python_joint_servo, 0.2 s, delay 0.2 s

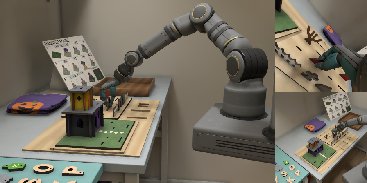R joints 44 52 43 89 -33 18 -11, 603 -61 36, 1 0 -100, 96 28 0, 1, tips 13 31 105, 18 44 106, 3 45 106. Torso joints 520. Base. Camera -94 1107 415, 42 -88 -23, -90 -43 -1
arm.servo_j([0.764, 0.916, 0.744, 1.555, -0.576, 0.313, -0.196])
arm.gripper.move(0.001)
arm.move_thumb(0.013, 0.031, 0.105)
arm.move_index(0.018, 0.044, 0.106)
arm.move_middle(0.003, 0.045, 0.106)
torso.move(0.520)
base.move(0.000, 0.000, 0.000)

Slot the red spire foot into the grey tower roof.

arm.servo_j([0.779, 0.890, 0.769, 1.553, -0.561, 0.347, -0.202])
arm.gripper.move(0.000)
arm.move_thumb(0.014, 0.039, 0.102)
arm.move_index(0.018, 0.042, 0.104)
arm.move_middle(0.003, 0.043, 0.104)
